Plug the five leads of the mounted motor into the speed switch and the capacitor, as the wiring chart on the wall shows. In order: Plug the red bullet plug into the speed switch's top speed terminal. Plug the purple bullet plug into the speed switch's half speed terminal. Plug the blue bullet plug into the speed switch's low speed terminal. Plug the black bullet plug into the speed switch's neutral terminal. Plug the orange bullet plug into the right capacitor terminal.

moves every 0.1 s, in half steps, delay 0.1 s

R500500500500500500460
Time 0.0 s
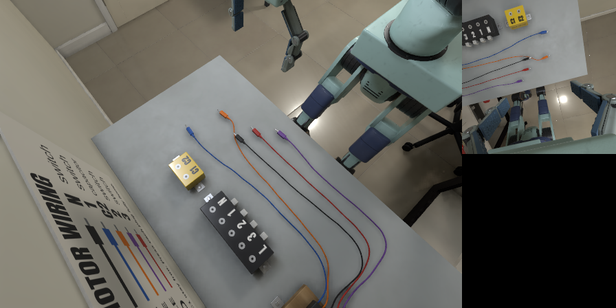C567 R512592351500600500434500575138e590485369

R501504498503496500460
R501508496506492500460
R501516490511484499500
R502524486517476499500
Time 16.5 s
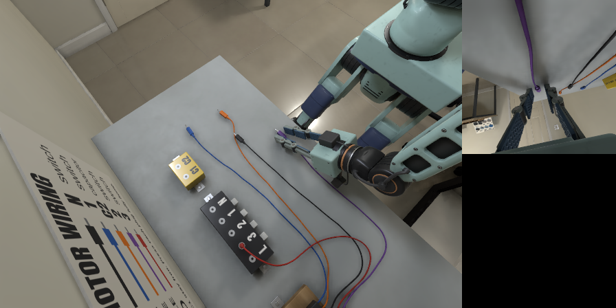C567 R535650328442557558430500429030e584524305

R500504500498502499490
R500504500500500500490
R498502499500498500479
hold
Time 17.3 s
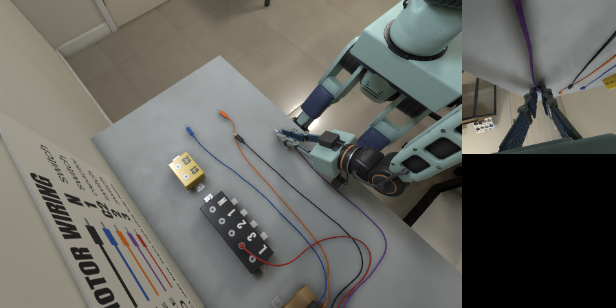C567 R535651328442557558429500429011e584525305

R500488500496502499500
R500476500491504498500
R502466501482508493500
R503464500474512488500
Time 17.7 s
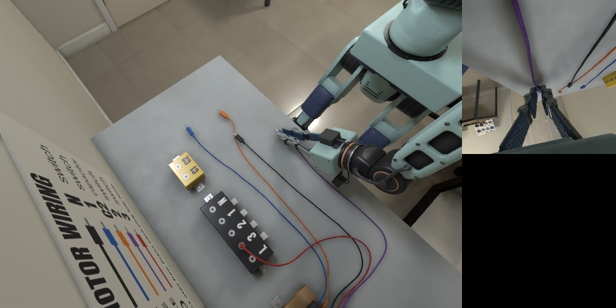C567 R535648328443559557428498430011e584521307

R500468500474512491500
R500476500480510493500
R501488498488506495500
R500496500497502497500
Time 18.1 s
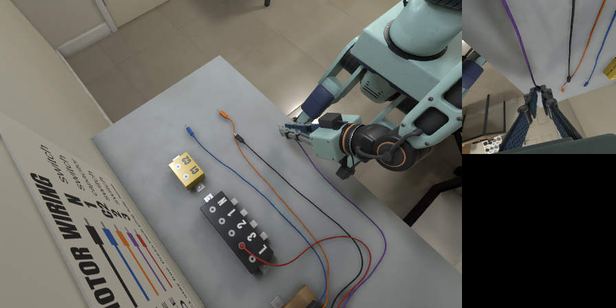C567 R535641328452573549423491437011e582507321

hold
R500500500
R498498499
R497492492496502499500
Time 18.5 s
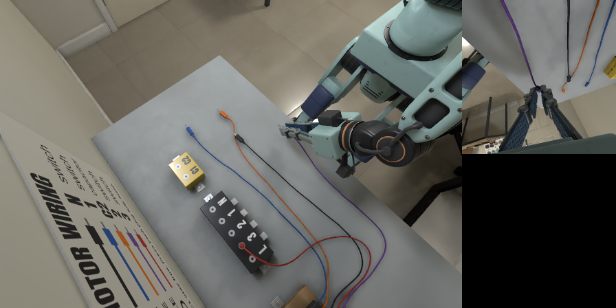C567 R535641328453574549422491438011e582506322

R490484484488506495500
R480474467480508493500
R472466455472512489500
R469466447468514488500
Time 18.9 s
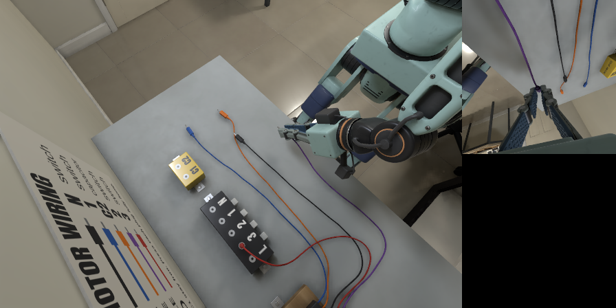C567 R533637324457579544420489442011e581503327

R466472447468514488500
R464476443468514488500
R466480445468514488500
R466482442467514490500
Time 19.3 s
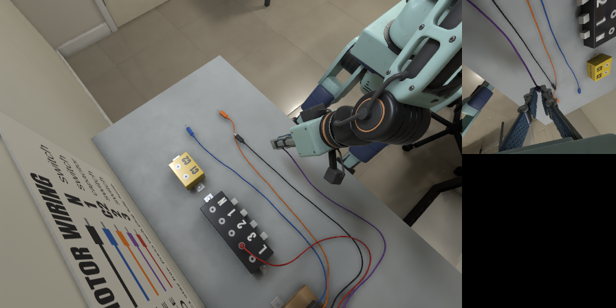C567 R526631313469591528413484454011e578498338

R464486443467514490500
R463490445468514488500
R465492446468514488500
R466494445465514489500
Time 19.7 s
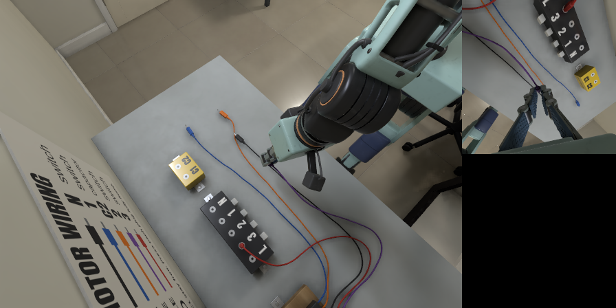C567 R518627301479597509407483468011e572498344

R466496445465512489500
R466500447468512488500
R467502446468514488500
R467504446468514488500
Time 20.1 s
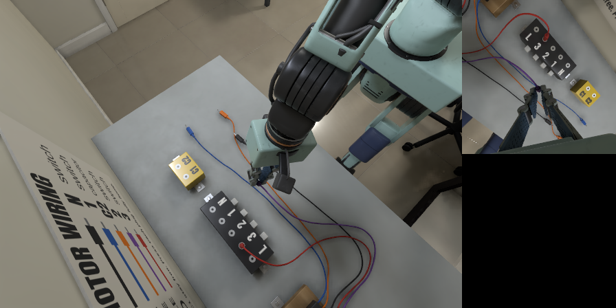C567 R511626289487598486403485481011e563501350

R467506446465514489500
R468510449467514490500
R468514449467514490500
R472518450468514488500
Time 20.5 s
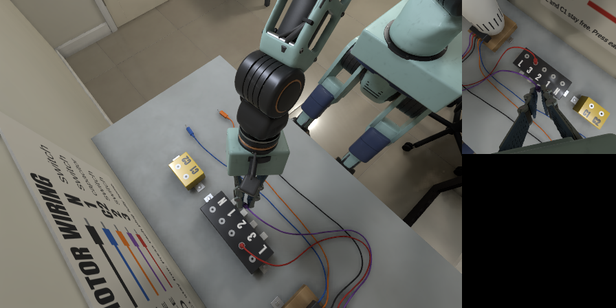C567 R503627277493593464401491495011e552507356

R472520453469514490500
R480518465475510492500
R488512477484506494500
R495506488491502498500
